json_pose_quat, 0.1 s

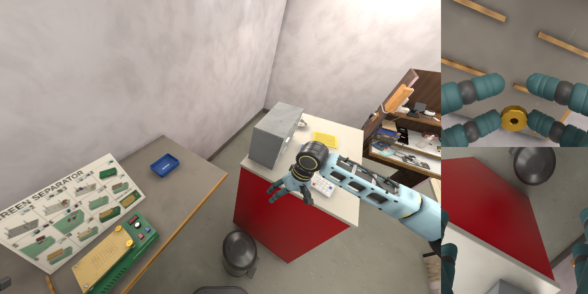R 418 -257 255, 0 0 -100, 0 100 0, 112, tips 19 -66 131, 19 66 131, -19 66 131, -19 -66 131. L 100 611 116, 2 0 -100, -26 -97 0, 15, tips 19 16 108, 19 -15 107, -19 -18 109, -19 18 109. Base. Head 0 43. Camera 135 1 776, 73 0 -68, 0 -100 0
{"right": {"position": [0.418, -0.257, 0.255], "rotation": [0.000, 0.001, -1.000, 0.001], "gripper": 0.112, "thumb": [0.019, -0.066, 0.131], "index": [0.019, 0.066, 0.131], "middle": [-0.019, 0.066, 0.131], "ring": [-0.019, -0.066, 0.131]}, "left": {"position": [0.100, 0.611, 0.116], "rotation": [0.000, 0.991, -0.131, 0.008], "gripper": 0.015, "thumb": [0.019, 0.016, 0.108], "index": [0.019, -0.015, 0.107], "middle": [-0.019, -0.018, 0.109], "ring": [-0.019, 0.018, 0.109]}, "base": [0.000, 0.000, 0.000], "head": [0.000, 0.751]}

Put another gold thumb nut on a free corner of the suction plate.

{"right": {"rotation": [0.000, 0.001, -1.000, 0.000]}, "left": {"position": [0.123, 0.598, 0.121], "rotation": [0.000, 1.000, -0.027, 0.008], "thumb": [0.019, 0.017, 0.108], "middle": [-0.019, -0.015, 0.107], "ring": [-0.019, 0.014, 0.107]}}
